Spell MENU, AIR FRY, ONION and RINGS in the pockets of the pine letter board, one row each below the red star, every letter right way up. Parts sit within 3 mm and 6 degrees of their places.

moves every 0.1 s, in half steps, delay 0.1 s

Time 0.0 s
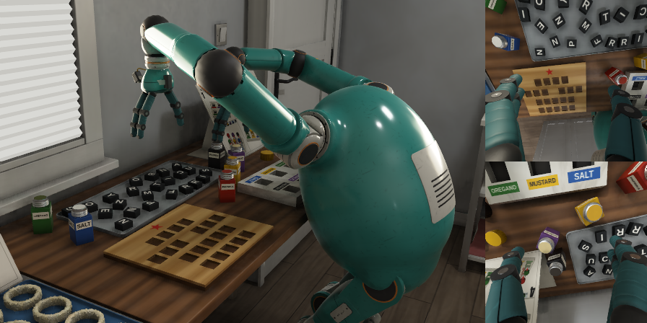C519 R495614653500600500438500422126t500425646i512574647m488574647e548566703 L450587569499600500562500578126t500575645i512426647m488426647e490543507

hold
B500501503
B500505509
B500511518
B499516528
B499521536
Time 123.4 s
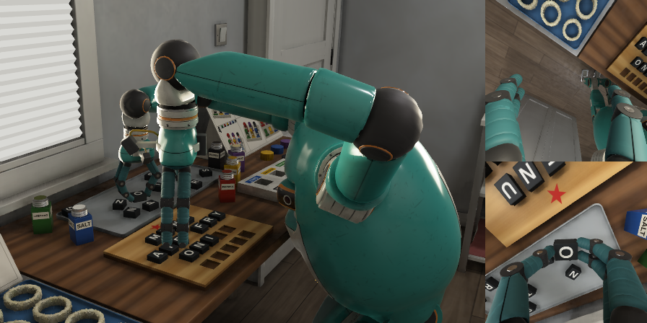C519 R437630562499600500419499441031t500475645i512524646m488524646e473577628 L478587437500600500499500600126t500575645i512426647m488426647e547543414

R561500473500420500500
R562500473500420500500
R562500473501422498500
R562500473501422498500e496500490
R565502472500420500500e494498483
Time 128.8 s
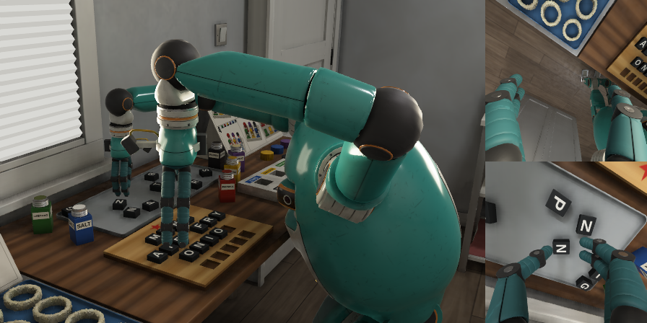C519 R423633581501600500497500400040t500471645i512528647m488528647e475580634 L478587437500600500499500600126t500575645i512426647m488426647e547543414

R486526507
R496518500499500502500
R501512498
hold
R500500500
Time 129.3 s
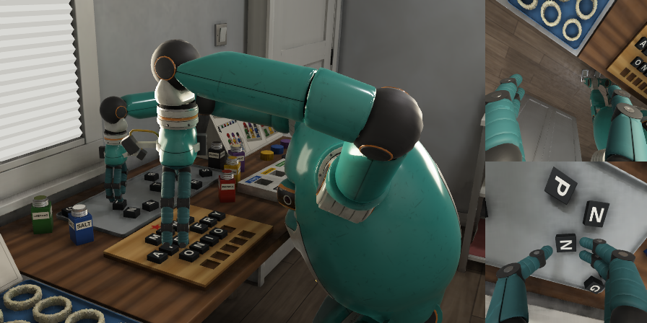C519 R418640584500600500492500400040t500471645i512528647m488528647e474584633 L478587437500600500499500600126t500575645i512426647m488426647e547543414

hold
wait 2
R500512500
R500524500t500502500i500498500m500498500
R502526501t500503500
R500522500i500497500m500497500
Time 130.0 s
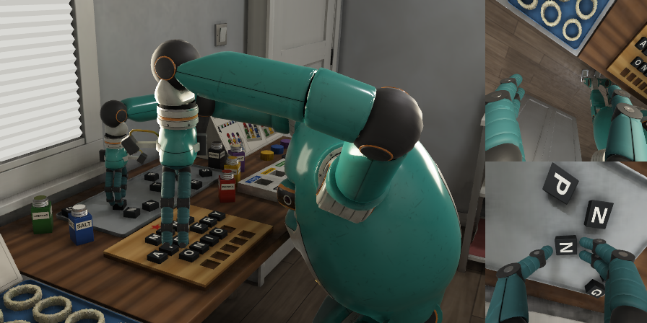C519 R418643584500600500492500400039t500471645i512528647m488528647e474585633 L478587437500600500499500600126t500575645i512426647m488426647e547543414

R500514500t500504500i500495500m500495500
Rt500504500i500495500m500495500
Rt500501500i500495500m500495500
Rt500502499i500498499m500498499
Rt500507498i500496498m500496498
Rt500512497i500494498m500493498
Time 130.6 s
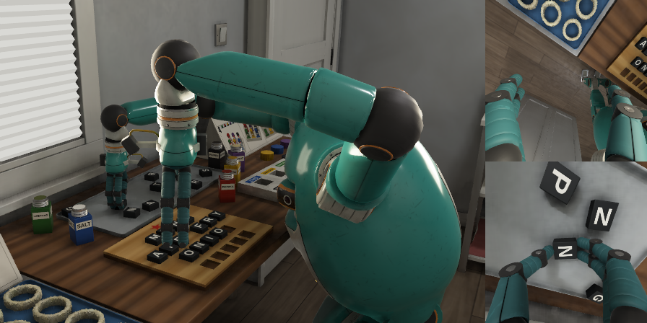C519 R418645584500600500492500400033t500473645i512524647m488524647e474586633 L478587437500600500499500600126t500575645i512426647m488426647e547543414

Ri500493498
R500498500i500492498m500492498
R500484500
R500470500
R506458496500498500500
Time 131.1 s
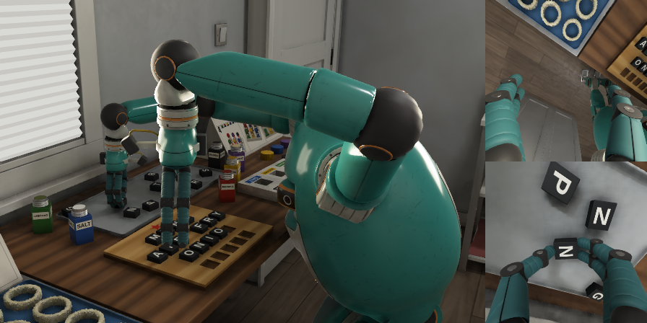C519 R418643585500600500492500400031t500475645i512524646m488524646e474586633 L478587437500600500499500600126t500575645i512426647m488426647e547543414

R516456491500494500500
R542464480500486500500
R574476467500476500500e511480520
R598482453500462500500e514482523
R614482447500452500500e512484518
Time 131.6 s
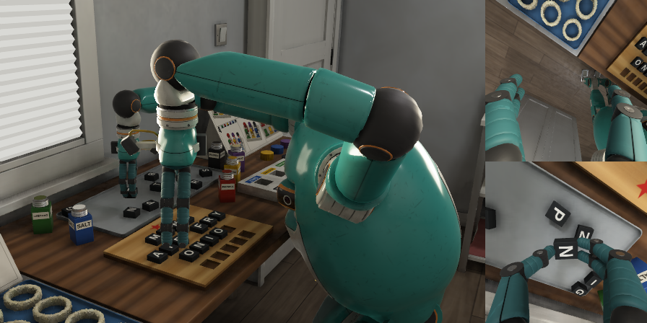C519 R430634579500600500506500400031t500475645i512524646m488524646e476581636 L478587437500600500499500600126t500575645i512426647m488426647e547543414

R622486443501446498500
R619490444501442498500
R622494443499438497500
R623496441499438497500
R622500443499442497500e480496459
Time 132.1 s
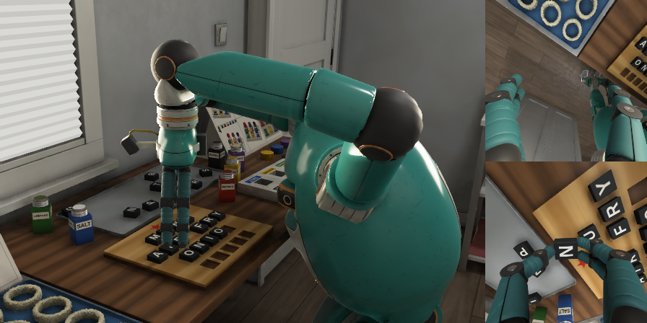C519 R463631564499600500556501417031t500475645i512524646m488524646e477579637 L478587437500600500499500600126t500575645i512426647m488426647e547543414

R619504444499446497500e475496449
R611508448501454498500e471500437
R596512454500464500500e473502438
R567520469498478499500
R537530483499488497500
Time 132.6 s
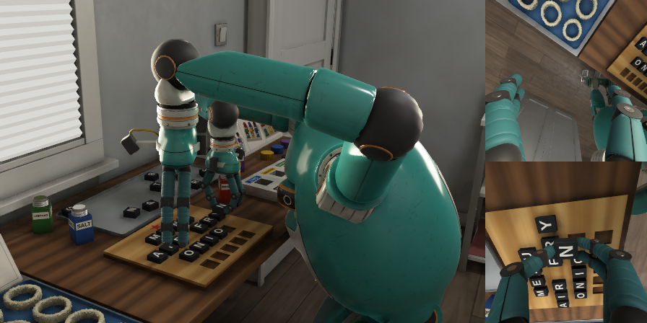C519 R490632551499600501584501446031t500475645i512524646m488524646e471578623 L478587436500600500499500600126t500575645i512426647m488426647e547543414

R516528493
R503522499
R500512500
hold
hold
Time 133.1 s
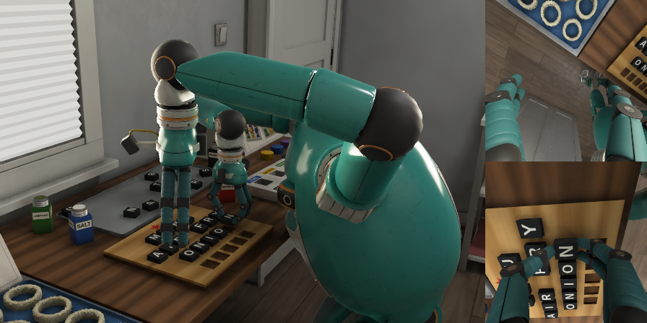C519 R495639549500600500587500450031t500475645i512524646m488524646e469582619 L478587437500600500499500600126t500575645i512426647m488426647e547543414

R500502500
hold
R500500500
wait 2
R496506494
R492512488500498500500
R494516487
